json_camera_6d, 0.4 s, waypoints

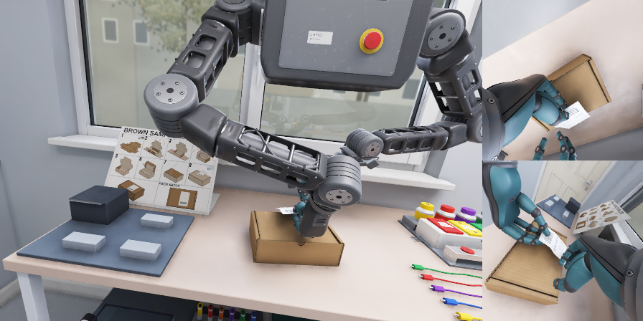R 227 130 662, -9 96 27, -99 -12 10, 31, tips 15 24 124, 21 70 125, 4 70 125, -12 70 121. L 152 147 591, -9 3 100, -1 -100 2, 0, tips 15 -38 124, 21 -49 125, 4 -49 124, -12 -47 122. Base. Camera 1230, 9 -96 -27
{"right": {"position": [0.227, 0.130, 0.662], "rotation": [-0.127, 0.256, -0.958, -0.987, -0.124, 0.098], "gripper": 0.031, "thumb": [0.015, 0.024, 0.124], "index": [0.021, 0.070, 0.125], "middle": [0.004, 0.070, 0.125], "ring": [-0.012, 0.070, 0.121]}, "left": {"position": [0.152, 0.147, 0.591], "rotation": [-0.996, 0.005, -0.093, -0.007, -1.000, 0.025], "gripper": 0.000, "thumb": [0.015, -0.038, 0.124], "index": [0.021, -0.049, 0.125], "middle": [0.004, -0.049, 0.124], "ring": [-0.012, -0.047, 0.122]}, "base": [0.000, 0.000, 0.000]}

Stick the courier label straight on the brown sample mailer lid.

{"right": {"position": [0.226, 0.130, 0.662], "rotation": [-0.128, 0.256, -0.958, -0.987, -0.126, 0.098], "gripper": 0.031, "thumb": [0.015, 0.023, 0.124], "index": [0.021, 0.070, 0.126], "middle": [0.004, 0.070, 0.125], "ring": [-0.012, 0.070, 0.121]}, "left": {"position": [0.152, 0.156, 0.594], "rotation": [-0.996, 0.008, -0.092, -0.011, -0.999, 0.031], "gripper": 0.000, "thumb": [0.016, -0.049, 0.120], "index": [0.020, -0.041, 0.122], "middle": [0.005, -0.045, 0.122], "ring": [-0.012, -0.047, 0.121]}, "base": [0.000, 0.000, 0.000]}
